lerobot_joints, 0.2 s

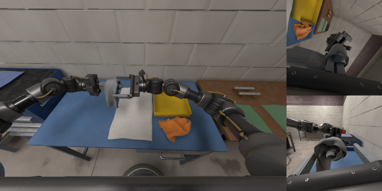R joints 62 19 -72 99 -17 11 -129, 509 139 1170, 0 100 1, 97 0 24, 110. L joints 58 57 -62 103 -25 45 165, 509 170 1169, -2 -100 -4, 20 -5 98, 4. Torso joints 821. Base. Head 0 48. Camera 129 0 1515, 67 0 -74, 0 -100 0
{"right_j1.pos": 62.3, "right_j2.pos": 19.2, "right_j3.pos": -72.0, "right_j4.pos": 98.5, "right_j5.pos": -17.0, "right_j6.pos": 11.1, "right_j7.pos": -129.2, "right_grip.pos": 100, "left_j1.pos": 58.1, "left_j2.pos": 57.0, "left_j3.pos": -62.2, "left_j4.pos": 103.0, "left_j5.pos": -25.1, "left_j6.pos": 45.4, "left_j7.pos": 165.2, "left_grip.pos": 4, "t1.pos": 821.0, "forward.pos": 0.0, "left.pos": 0.0, "turn_left.pos": 0.0, "pan.pos": -0.1, "tilt.pos": 48.0}

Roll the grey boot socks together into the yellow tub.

{"right_j1.pos": 62.2, "right_j2.pos": 19.3, "right_j3.pos": -72.0, "right_j4.pos": 98.7, "right_j5.pos": -17.0, "right_j6.pos": 11.0, "right_j7.pos": -129.2, "right_grip.pos": 64, "left_j1.pos": 58.1, "left_j2.pos": 57.0, "left_j3.pos": -62.2, "left_j4.pos": 103.0, "left_j5.pos": -25.1, "left_j6.pos": 45.5, "left_j7.pos": 165.2, "left_grip.pos": 22, "t1.pos": 821.0, "forward.pos": 0.0, "left.pos": 0.0, "turn_left.pos": 0.0, "pan.pos": -0.1, "tilt.pos": 48.0}
